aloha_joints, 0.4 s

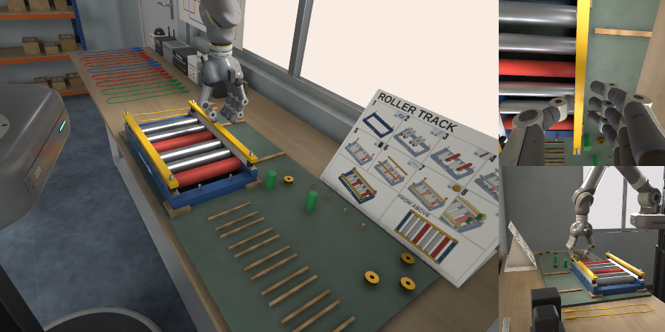R joints -31 46 19 95 -35 48 29, 483 415 962, 3 1 -100, 94 33 3, 24, tips 0 -25 176, 30 23 179, 0 22 178, -30 23 178. Torso joints 871. Base. Camera 341 -391 1363, 24 78 -58, 97 -24 8
[-0.536, 0.794, 0.338, 1.660, -0.616, 0.845, 0.512, 0.16, 0.000, -0.025, 0.176, 0.030, 0.023, 0.179, 0.000, 0.022, 0.178, -0.030, 0.023, 0.178, 0.871, 0.000, 0.000, 0.000]

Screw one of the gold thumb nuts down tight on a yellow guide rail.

[-0.445, 0.771, 0.356, 1.663, -0.597, 0.897, 0.395, 0.16, 0.000, -0.024, 0.176, 0.030, 0.023, 0.179, 0.000, 0.023, 0.178, -0.030, 0.022, 0.178, 0.871, 0.000, 0.000, 0.000]
